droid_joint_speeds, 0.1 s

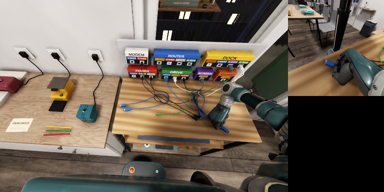R joints 52 57 -82 61 101 -101 -117, 352 -417 4, -38 -28 -88, -61 79 1, 0, tips 18 37 105, 19 52 107, 7 45 63, -10 42 56, -22 42 51. Torso joints 757. Base. Head 3 57. Camera 123 -2 665, 54 3 -84, 5 -100 0

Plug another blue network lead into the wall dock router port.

[0.14, 0.06, 0.14, -0.35, 0.12, -0.20, -0.02, 1.00, 0.000, -0.025, 0.015, -0.005, 0.020, 0.015, 0.000, 0.000, 0.000, 0.000, 0.000, 0.000, 0.000, 0.000, 0.000, 0.000, 0.000, 0.000, 0.00, 0.00, 0.00]
